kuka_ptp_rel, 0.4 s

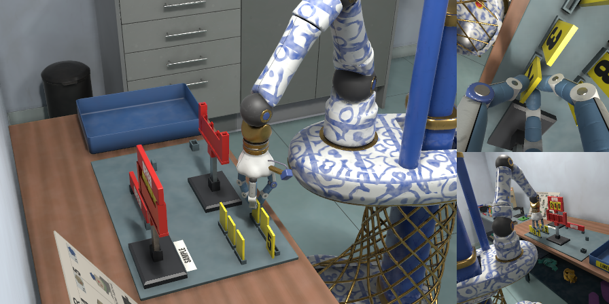R joints -57 23 -19 122 12 37 14, 350 247 876, 0 0 -100, 96 26 0, 8, tips 0 -13 147, 11 7 147, -9 6 147. Torso joints 505. Base. Camera 521 1517 1833, -7 -84 -54, -100 9 0

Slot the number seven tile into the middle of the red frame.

GRIP(0.0)
SET_thumb({thumb_x 0.0, thumb_y 7.4, thumb_z -2.1})
SET_index({index_x -8.3, index_y -4.9, index_z -3.7})
SET_middle({middle_x 2.2, middle_y -2.2, middle_z -2.9})
